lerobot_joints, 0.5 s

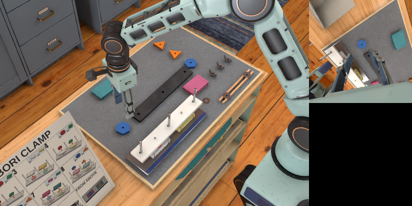R joints 2 38 31 90 -22 59 -38, 533 180 154, -1 0 -100, 96 -28 -1, 59. Torso joints 311. Base. Camera -1 648 1064, 40 -47 -79, -75 -66 0
{"j1.pos": 2.1, "j2.pos": 37.9, "j3.pos": 31.4, "j4.pos": 90.4, "j5.pos": -21.9, "j6.pos": 58.7, "j7.pos": -38.1, "grip.pos": 43, "t1.pos": 311.3, "forward.pos": 0.0, "left.pos": 0.0, "turn_left.pos": 0.0}

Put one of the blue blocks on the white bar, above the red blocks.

{"j1.pos": -1.5, "j2.pos": 46.8, "j3.pos": 26.9, "j4.pos": 90.5, "j5.pos": -25.9, "j6.pos": 49.0, "j7.pos": -33.9, "grip.pos": 43, "t1.pos": 311.3, "forward.pos": 0.0, "left.pos": 0.1, "turn_left.pos": 0.0}
